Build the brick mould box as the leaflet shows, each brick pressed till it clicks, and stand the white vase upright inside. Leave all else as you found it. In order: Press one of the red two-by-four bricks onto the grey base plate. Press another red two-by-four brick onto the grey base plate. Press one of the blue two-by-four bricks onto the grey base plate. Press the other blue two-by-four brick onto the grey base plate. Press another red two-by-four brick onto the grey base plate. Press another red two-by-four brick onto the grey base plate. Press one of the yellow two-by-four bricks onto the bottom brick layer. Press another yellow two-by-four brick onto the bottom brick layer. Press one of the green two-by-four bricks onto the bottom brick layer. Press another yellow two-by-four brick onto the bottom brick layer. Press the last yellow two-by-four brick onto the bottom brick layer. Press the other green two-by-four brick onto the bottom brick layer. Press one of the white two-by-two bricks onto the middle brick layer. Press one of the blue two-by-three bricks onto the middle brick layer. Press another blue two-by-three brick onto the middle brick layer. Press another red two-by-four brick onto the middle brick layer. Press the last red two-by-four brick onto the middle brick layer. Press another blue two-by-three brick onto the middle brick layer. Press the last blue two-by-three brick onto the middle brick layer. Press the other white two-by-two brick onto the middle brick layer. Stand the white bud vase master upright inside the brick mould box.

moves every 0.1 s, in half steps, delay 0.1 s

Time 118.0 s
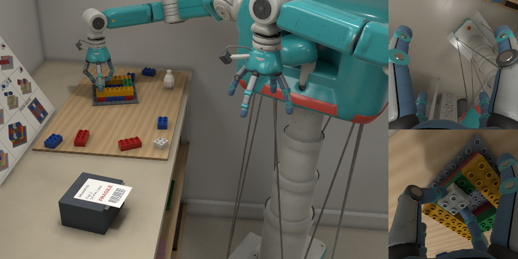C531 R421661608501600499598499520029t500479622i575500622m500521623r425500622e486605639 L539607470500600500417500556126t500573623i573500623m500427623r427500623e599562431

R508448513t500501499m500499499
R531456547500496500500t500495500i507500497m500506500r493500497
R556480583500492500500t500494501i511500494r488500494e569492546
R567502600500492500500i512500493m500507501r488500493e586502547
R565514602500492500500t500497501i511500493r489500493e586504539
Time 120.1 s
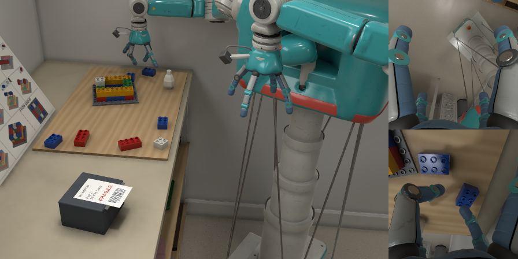C531 R454659652500600500563500577036t500474623i596500609m500524622r408500612e526608653 L539607470500600500417500556126t500573623i573500623m500427623r427500623e599562431

R527510526498458500500e524504500
R520510519500476500500e518506499
R510506510502490500500e510506498
hold
R500498500
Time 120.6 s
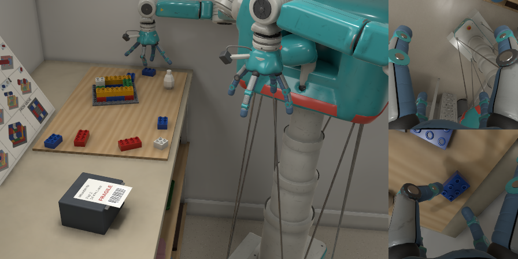C531 R460662658500600500534500594041t500473623i596500609m500527623r409500613e532609653 L539607470500600500417500556126t500573623i573500623m500427623r427500623e599562431

hold
R500500500
R500514500500498500500
R500528500
R500536500
R500536500t500505500m500496500r495500496
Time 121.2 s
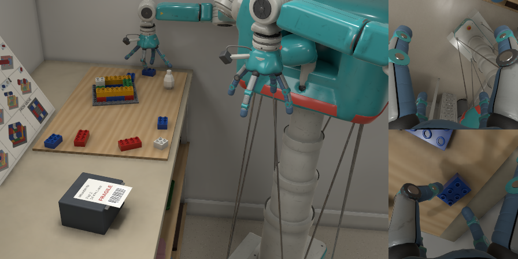C531 R460666658500600500533500594041t500473623i596500609m500527623r409500613e532610653 L539606470500600500417500556126t500573623i573500623m500427623r427500623e599562431

R500526500t500506500m500495500
R500512500t500506500m500495500
R500504500t500506500m500495500
Rt500506500m500495500
Rt500501500m500497500
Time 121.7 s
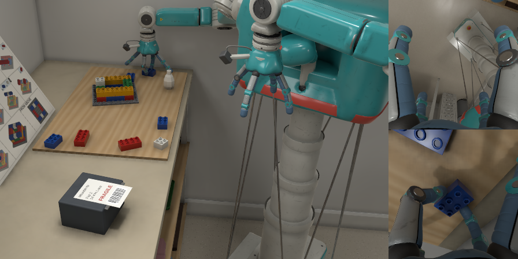C531 R460672658500600500533500594029t500480624i596500609m500522623r404500609e531613652 L539606470500600500417500556126t500573623i573500623m500427623r427500623e599562431

R500496500t500511494i499500501m500483492r501500501
R495480497500502500500t500522486i496500503m500468479r503500503
R488458488500506500500t500530479i494500505m500460468r506500505
R468446469500518500500t500528480m500461469r507500505e470494501
R447442453500532500500t500528481i495500504r506500504e446502495
R432450441500546500500i495500504r505500504e431506488
